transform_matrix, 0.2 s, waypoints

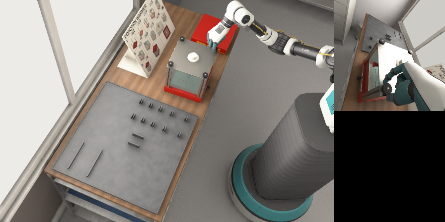R 520 -419 236, 0 0 -100, 79 61 0, 5, tips 2 33 125, 27 60 125, 7 44 70, -10 41 62, -21 41 56. Base. Camera 940 754 1583, -10 -51 -86, -100 5 8
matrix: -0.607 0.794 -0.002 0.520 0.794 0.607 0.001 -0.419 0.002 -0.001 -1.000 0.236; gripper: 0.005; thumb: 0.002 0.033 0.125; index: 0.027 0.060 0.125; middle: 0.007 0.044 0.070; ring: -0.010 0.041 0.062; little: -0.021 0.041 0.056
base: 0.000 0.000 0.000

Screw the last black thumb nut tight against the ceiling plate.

matrix: -0.607 0.795 0.005 0.520 0.795 0.607 0.005 -0.420 0.001 0.007 -1.000 0.236; gripper: 0.000; thumb: 0.016 0.044 0.121; index: 0.020 0.048 0.120; middle: 0.007 0.045 0.069
base: -0.001 0.000 -0.001
